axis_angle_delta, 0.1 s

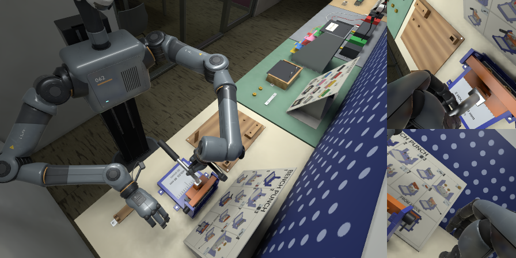R 611 -153 132, 50 8 -87, 86 13 50, 34, tips 17 21 124, 26 72 125, 6 72 124, -13 40 67. L 555 32 171, -20 -58 -79, 29 -80 52, 10, tips 16 -33 123, 25 -59 124, 6 -59 125, -13 -42 57. Base. Camera 787 -183 874, -44 40 -80, 64 77 4

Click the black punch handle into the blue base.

right position: 0.0 0.0 0.0; gripper: 3.4; thumb: 0.0 0.1 0.0; index: 0.0 0.0 0.0; middle: 0.0 0.0 0.0; ring: 0.0 0.0 0.0
left position: 0.0 0.0 -0.4; rotation: -0.14 0.98 0.11 0.1; gripper: 0.0; thumb: 0.5 -2.9 -1.2; index: -0.1 1.6 -0.6; middle: 0.0 1.6 -0.9; ring: 0.0 0.1 0.0
base: 0.0 0.0 0.0
